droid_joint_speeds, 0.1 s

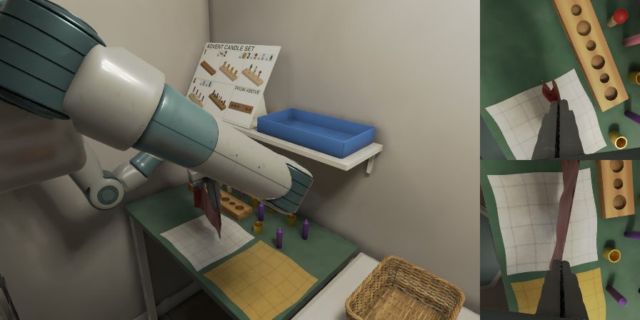R joints 53 15 -84 104 46 -92 12, 503 19 164, 15 1 -99, 95 -29 14, 2. L joints 15 -6 -4 107 -7 -114 75, 557 182 165, 14 1 -99, 95 -29 13, 2. Torso joints 915. Base. Camera -4 -649 705, 62 67 -41, 74 -68 0

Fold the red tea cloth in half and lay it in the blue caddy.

[0.00, 0.00, 0.00, -0.01, 0.00, 0.00, -0.01, 1.00, 0.00, 0.00, 0.00, -0.01, 0.00, 0.00, 0.00, 0.99, 0.000, 0.000, -0.006, 0.00]
